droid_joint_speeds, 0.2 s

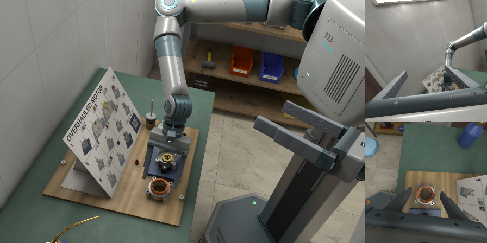R joints 81 29 -118 107 -127 43 42, 575 -53 907, 24 32 -92, 80 -60 0, 95. L joints 29 27 24 143 -85 85 -15, 460 189 1391, 48 -87 -7, -85 -45 -27, 128. Torso joints 876. Base. Camera 840 540 1783, -34 -65 -68, -93 35 13

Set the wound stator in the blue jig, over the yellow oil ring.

[-0.15, -0.04, 0.00, -0.15, -0.09, -0.07, -0.03, 0.24, 0.00, 0.00, 0.00, 0.00, 0.00, 0.00, 0.00, 0.00, 0.000, 0.000, 0.000, 0.00]
